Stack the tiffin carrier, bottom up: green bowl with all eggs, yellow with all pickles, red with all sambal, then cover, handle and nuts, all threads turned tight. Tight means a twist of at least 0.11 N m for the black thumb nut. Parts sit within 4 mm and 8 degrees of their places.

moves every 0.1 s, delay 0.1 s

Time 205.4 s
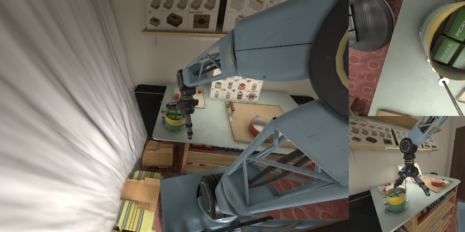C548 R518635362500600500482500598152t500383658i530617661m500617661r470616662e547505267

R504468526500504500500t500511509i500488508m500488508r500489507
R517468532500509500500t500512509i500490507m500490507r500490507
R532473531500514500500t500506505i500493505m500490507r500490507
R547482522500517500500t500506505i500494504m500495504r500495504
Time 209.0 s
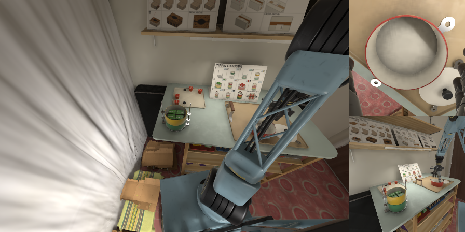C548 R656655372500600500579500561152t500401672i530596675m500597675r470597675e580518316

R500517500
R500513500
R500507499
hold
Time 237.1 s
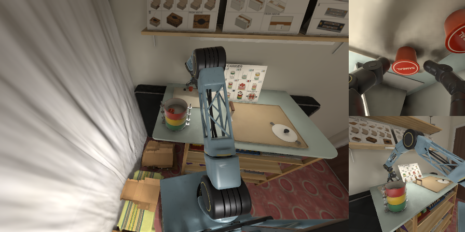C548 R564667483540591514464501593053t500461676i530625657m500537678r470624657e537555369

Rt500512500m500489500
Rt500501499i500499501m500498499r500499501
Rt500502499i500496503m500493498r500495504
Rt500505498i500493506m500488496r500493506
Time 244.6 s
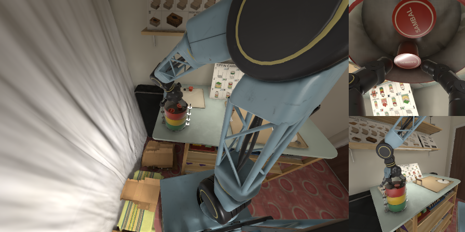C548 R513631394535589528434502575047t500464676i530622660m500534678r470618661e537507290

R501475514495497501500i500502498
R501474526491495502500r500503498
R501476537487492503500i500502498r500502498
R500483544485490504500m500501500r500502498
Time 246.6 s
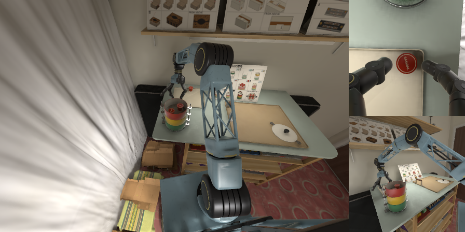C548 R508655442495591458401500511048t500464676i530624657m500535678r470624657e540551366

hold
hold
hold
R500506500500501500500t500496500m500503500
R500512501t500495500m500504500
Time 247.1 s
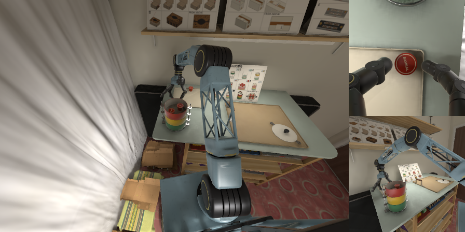C548 R508657442495590457400499510048t500464676i530624657m500535678r470624657e540553368

R500517501t500496500
R500517500
R500516499
R500513500
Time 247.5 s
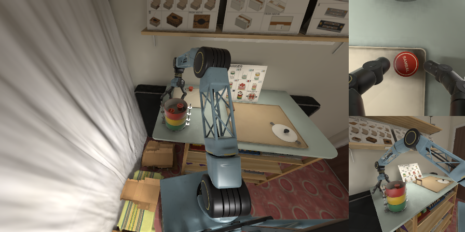C548 R508663442494590457401499510055t500460676i530624657m500538678r470624657e540556370

hold
R500502500
hold
hold
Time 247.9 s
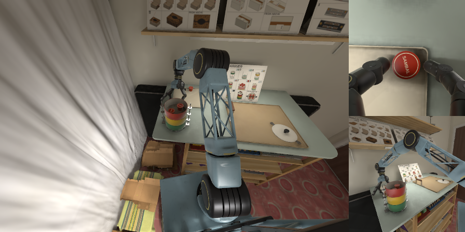C548 R508667442494590457401499510056t500460676i530624657m500538678r470624657e540557371

Rt500502500m500498500
Rt500505500m500495500
Rt500509500m500492500
Rt500511500m500489500
Rt500512500m500489500
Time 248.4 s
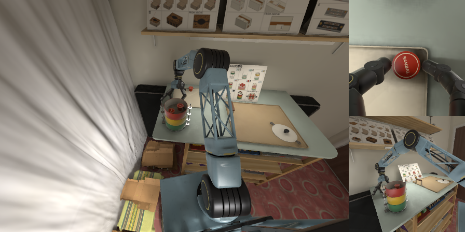C548 R508667442494590457401499510048t500464676i530624657m500534678r470624657e540557370

Rt500501499m500497499r500500501
Rt500503498i500495504m500493497r500497503
Rt500505498i500493506m500488496r500493506
R500500500i500492506r500493506
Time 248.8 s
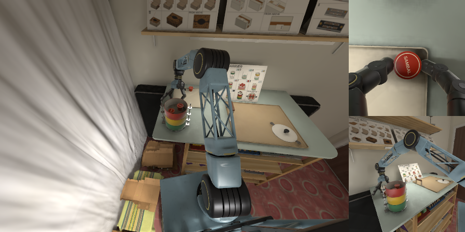C548 R508667442494590457401499510040t500467676i530623658m500531678r470624657e540557370

Rt500508498i500492506m500489497r500492506
Ri500492506r500492506
Ri500492505r500492506
Ri500492505r500492505
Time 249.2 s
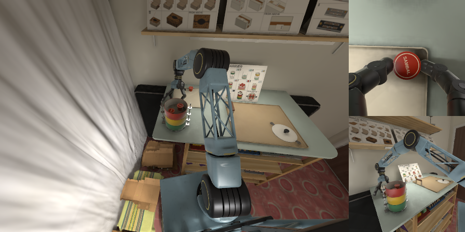C548 R508667442494590457401499510039t500468676i530614666m500530678r470615665e540557370

Ri500505496r500505496
Ri500505496r500505496
hold
Ri500505496r500505496
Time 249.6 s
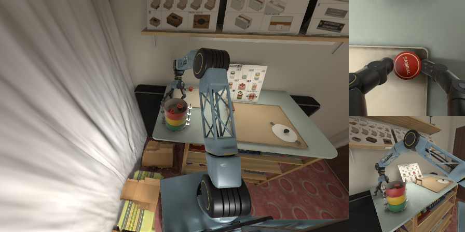C548 R508667442494590457401499510039t500468676i530612666m500530678r470614666e540557370

Ri500505496r500505496
Rr500505496
Ri500503498r500505496
hold
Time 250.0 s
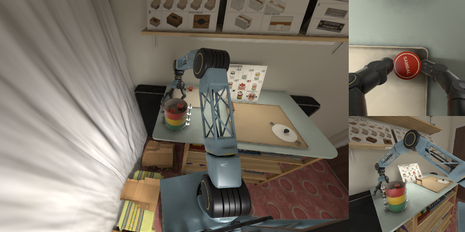C548 R508667442494590457401499510039t500468676i530617662m500530678r470619661e540557370

hold
hold
R499494499
R498487498500499500500
R493476493500496500500
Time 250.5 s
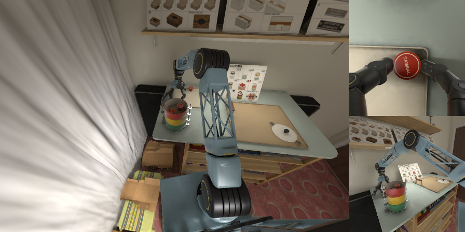C548 R508666442494590457401499510039t500468676i530619661m500530678r470622659e540556370

R486468488500492500500
R479463480500488500500
R474463474500485499500
R473463470499484499500
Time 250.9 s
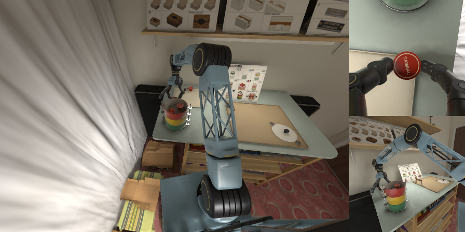C548 R502653436500590457400499498039t500468676i530619661m500530678r470622659e536547362

R474462469499484499500
R478460469499485500500
R482458469499486500500
R485457469499487500500
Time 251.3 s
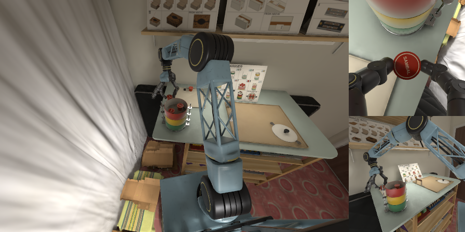C548 R492636423510590458403499475039t500468676i530619661m500530678r470622659e532537352

R488456470499488500500
R492456468498488499500
R497457467498489499500
R504461464499489500500
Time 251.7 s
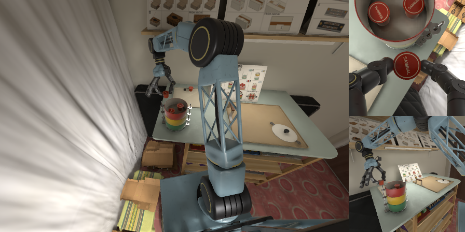C548 R488621412517590460408499460039t500468676i530619661m500530678r470622659e532530342

R513467461499490500500
R524482460499491500500
R532498462499492499500
R537513466499494499500
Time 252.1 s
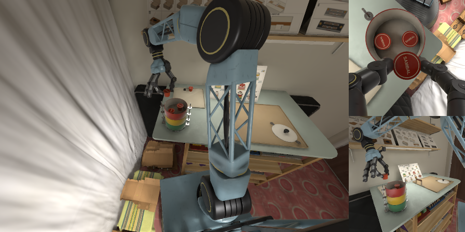C548 R493608397523590462415499447039t500468676i530619661m500530678r470622659e535519326

R536523471499496500500
R531530478499497500500
R524531485499498500500
R514525491
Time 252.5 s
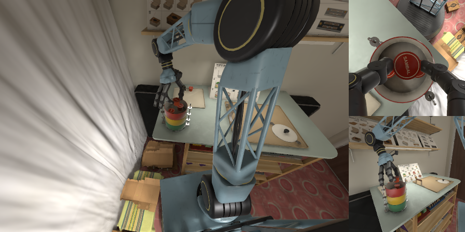C548 R507616384526589463419499441039t500468676i530619661m500530678r470622659e540514314

R507517496
R503508499
R501503500
hold
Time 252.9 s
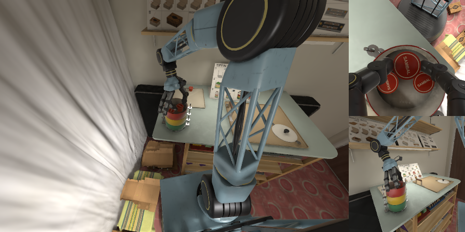C548 R511624382526589463420499440039t500468676i530619661m500530678r470622659e541514314

hold
R499504500
R499509500
R499515500499499499500
R500518501
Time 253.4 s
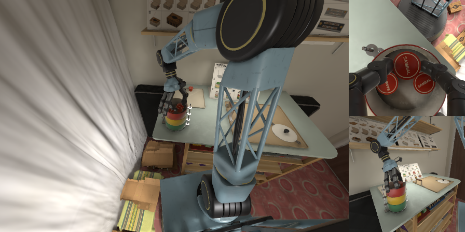C548 R511626382526589463420499440039t500468676i530619661m500530678r470622659e541514315

R499518501
R500515500
R500511499
R500508500
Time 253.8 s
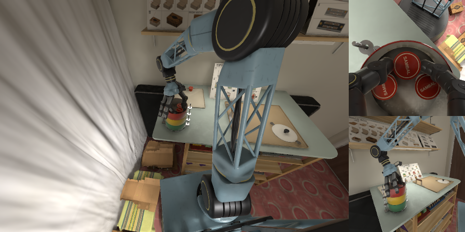C548 R511634382527589462420499440039t500468676i530619661m500530678r470622659e540516319

R500504500
hold
R500500500
hold
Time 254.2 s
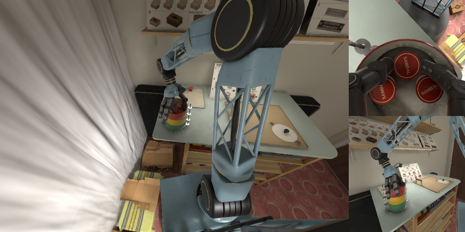C548 R511635382527589463420499440039t500468676i530619661m500530678r470622659e540516320

Rt500506499i500502499m500492498r500501499
Rt500502499i500501500m500497499
Rt500499500i500499500m500501500r500499500
Ri500498501r500499501
Rt500499500
Rt500499500m500501500
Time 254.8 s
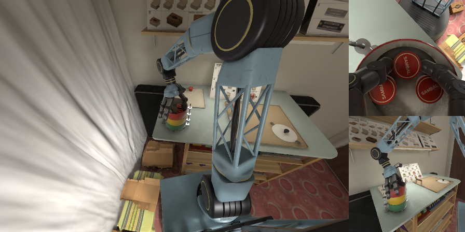C548 R511635382527589463420499440042t500466676i530618661m500531678r470622659e540516320

Rt500497500m500502500
Rm500503500
Rm500502500
Rt500499500m500501500
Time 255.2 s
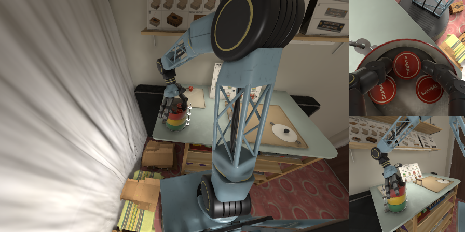C548 R511635382527589463420499440046t500464676i530619661m500534678r470622659e540516320

R500499500i500503498r500501499
R500494500r500502499
R500489500i500504497r500502498
R501483500i500503498
R501479501
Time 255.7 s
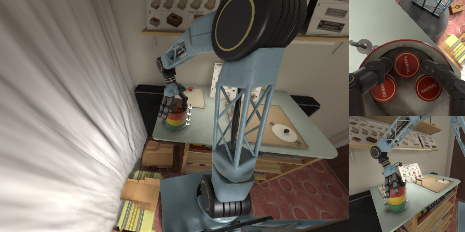C548 R511633382527589463420499440047t500464676i530622659m500534678r470625657e540516319

R502471505501500500500i500501499m500501500r500503497
R503465511502500502500r500503497
R506462523504500504500i500501499r500503497
R509464535507500506500
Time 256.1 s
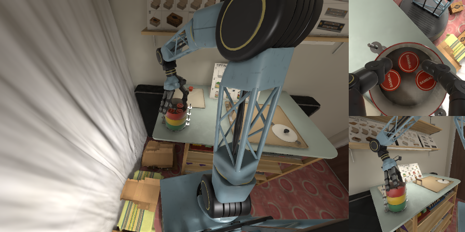C548 R511622384526590464420499440048t500464676i530624658m500534678r470619662e541514314

R512473545509500508500r500503497
R513483550511499509500r500503497
R513496553513499510500
R511507553514499511500r500505496
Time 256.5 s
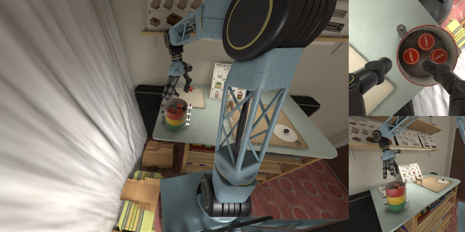C548 R515610401516596475421497439048t500464676i530625656m500535678r470616664e544514314

R511517550515499512500
R511525549515499512500
R511529547515499512500r500505496
R510532545515499511500r500504496
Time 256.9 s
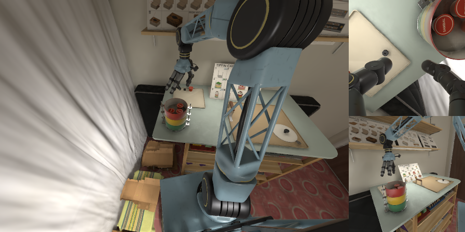C548 R520616423501600494422497437048t500464676i530625656m500535678r470620661e549516320

R511534544514499510500
R512535543513499510500r500504496
R513534545512500509500
R514532545512500508500
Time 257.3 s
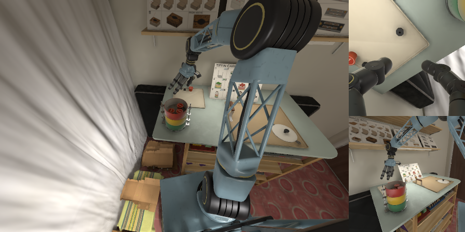C548 R524631444485598513423497436048t500464676i530625656m500535678r470621661e557522331

R516528546510499507500
R518526547509499506500
R521523549508500506500
R521521548506500505500r500505496
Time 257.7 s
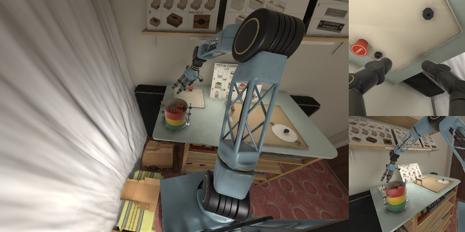C548 R531642464476594525424498435048t500464676i530625656m500535678r470621660e565531344

R523519548505500503500
R523520548504500502500r500503497
R521522543503500502500e511533531
R518524535
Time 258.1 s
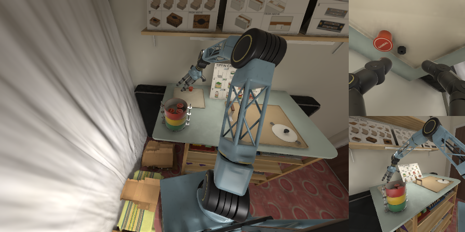C548 R539648481472592529425498434048t500464676i530625656m500535678r470625657e570541354

R512522522502501501500
R505518510
R501509502502500500500
R499504500
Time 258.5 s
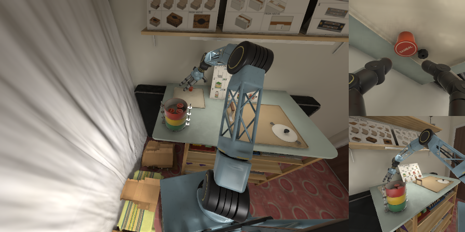C548 R544656491471591530424498435048t500464676i530625656m500535678r470625657e573551363

hold
hold
R500505500t500498500m500502500
R499511500t500496500m500504500
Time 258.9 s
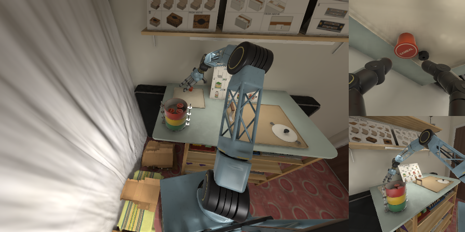C548 R544657491471590531425498434048t500464676i530625656m500535678r470625656e573551363

R499516500t500496500
R499517500
R500515500
R500513500
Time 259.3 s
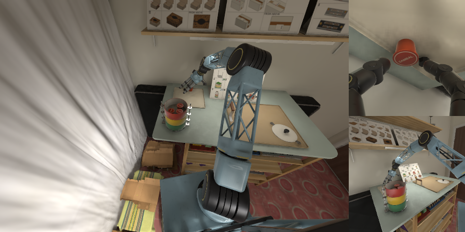C548 R544664491471590531425498434055t500460676i530625656m500538678r470625656e574554365

R500508500
hold
hold
hold
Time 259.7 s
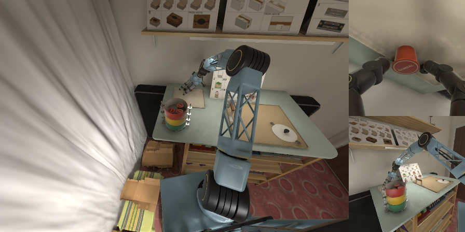C548 R544667492471590531424498434056t500460676i530625656m500538678r470625656e574555366

Rt500503500m500497500
Rt500507500m500493500
Rt500510500m500490500
Rt500512500m500489500
Rt500504500m500497500
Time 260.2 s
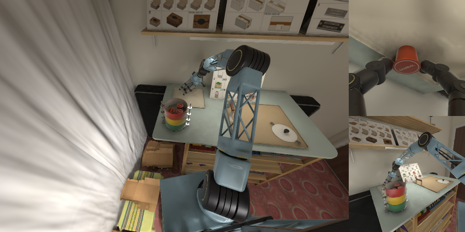C548 R544667492471590531424499434042t500466676i530625656m500532678r470625656e574555366

Rt500501499i500498502m500496498r500498502
Rt500503498i500493506m500490497r500493506
Rt500506498i500493506m500488497
Ri500492506r500492506
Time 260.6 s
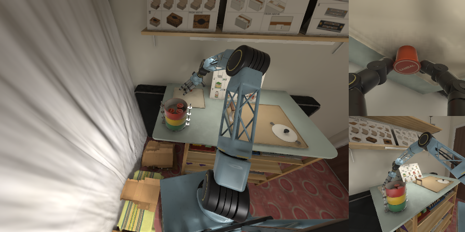C548 R544667492471590531424498434040t500467676i530621660m500530678r470621660e574555366

Rt500508498i500492506m500489497r500492506
Ri500492506r500492506
Ri500492505r500492505
Ri500492505r500492505
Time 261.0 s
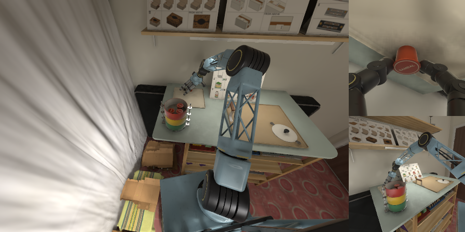C548 R544667492471590531424498434039t500467675i530612667m500530678r470612667e574555366

Ri500505496r500505496
Ri500505496r500505496
hold
Ri500505496r500505496
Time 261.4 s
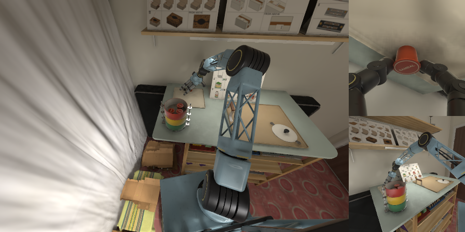C548 R544667492471590531424499434039t500467675i530612666m500530678r470613666e574555366

Ri500505496r500505496
Ri500505496r500505496
Ri500504497
hold
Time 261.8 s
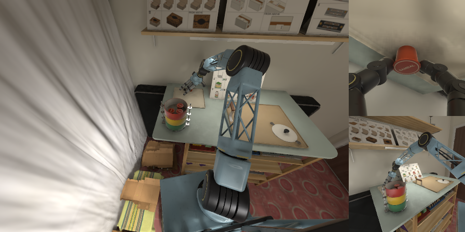C548 R544667492471590531424498434039t500467675i530618661m500530678r470618661e574555366

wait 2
R500494499
R499487496
R494476488
R489470479
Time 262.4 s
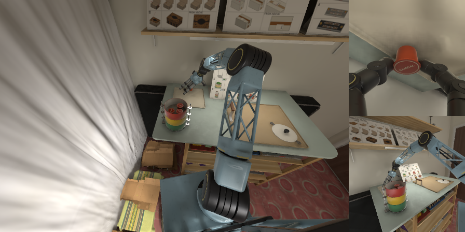C548 R543662489471590531424498434039t500467675i530619661m500530678r470618661e574551363

R484465470
R481466463
R480466461500500500500
R480466460
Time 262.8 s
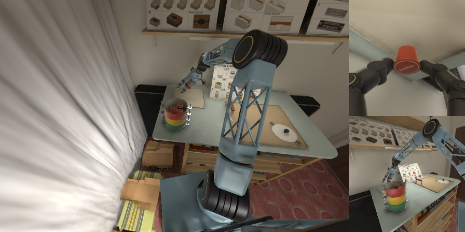C548 R537650478471590532424499435039t500467675i530619661m500530678r470618661e571540353

R480466460
R481466460
R481466460
R481467459e484473458
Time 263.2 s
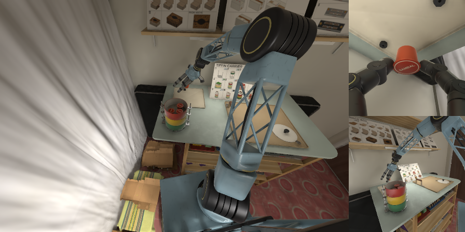C548 R529636461471590533424499435039t500467675i530619661m500530678r470618661e567527337

R481470458500500500500
R480472456
R481475454
R480477453
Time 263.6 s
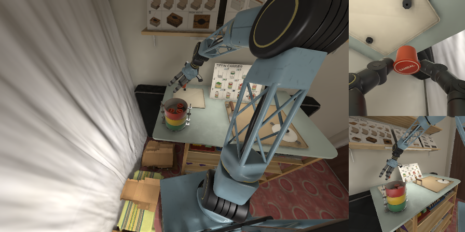C548 R520622441471590534424500435039t500467675i530619661m500530678r470618661e559514313

R478482452
R478485451499499500500
R479489450
R479493450
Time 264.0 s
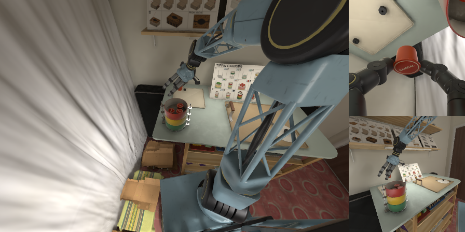C548 R512616423471590534424500435039t500467675i530619661m500530678r470618661e553509298

R478499450
R479504451
R482513456
R486519465
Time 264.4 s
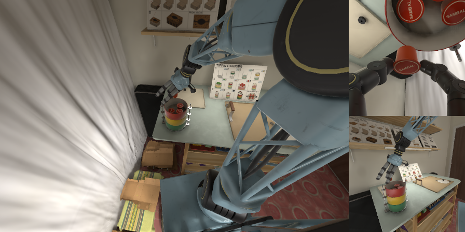C548 R503618401471590534424500435039t500467675i530619661m500530678r470618661e544505276

R491520479
R496515491
R499508498
R500503500
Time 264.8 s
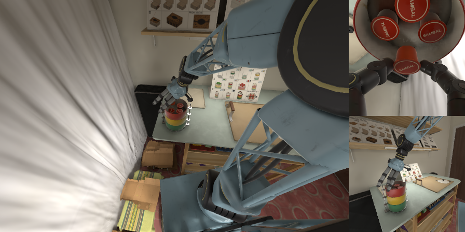C548 R501624395471590533424500435039t500467675i530619661m500530678r470618661e543505273

hold
hold
R500504500501500500500
R500509501
R499515501501500501500
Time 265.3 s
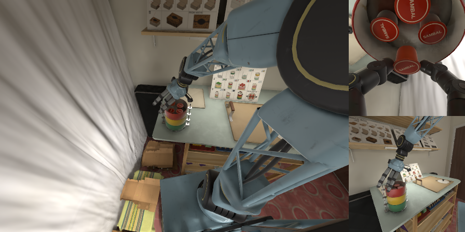C548 R500625395471590533424500435039t500467675i530619661m500530678r470618661e544505274

R499517501
R500517499
R500514499501500500500
R500512500
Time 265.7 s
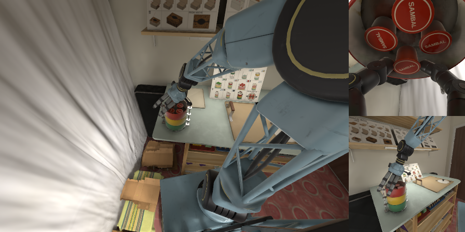C548 R500632395470589534424500435039t500467675i530619661m500530678r470618661e545506279

R500508500
R500504500
hold
hold
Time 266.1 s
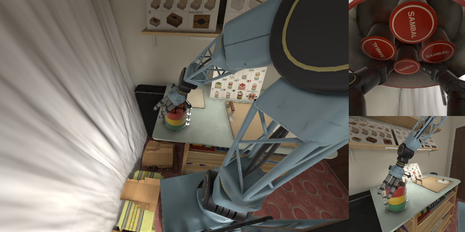C548 R500635395470589535424500435039t500467675i530619661m500530678r470618661e546506281

hold
Rt500504499m500494499
Rt500501500m500499500
Rt500499500m500501500
hold
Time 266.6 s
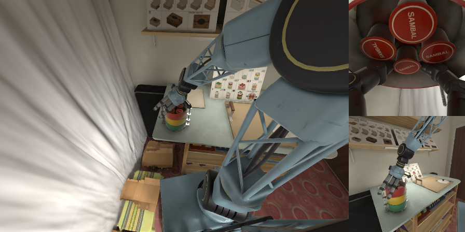C548 R500635395470589535424500435041t500467676i530619661m500531678r470618661e546506281

Rt500499500m500501500
Rt500498500
Rt500497500m500502500
hold
Rt500499500i500501499r500501499
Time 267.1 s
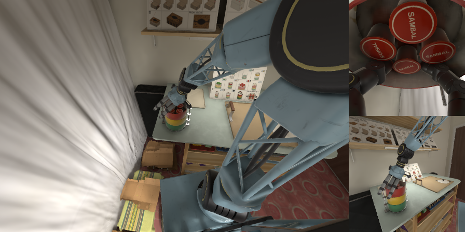C548 R500635395470589535424500435046t500464676i530619660m500533678r470619661e546506281

hold
R500497500
R500492500m500502500r500501500
R500487500
R500483500
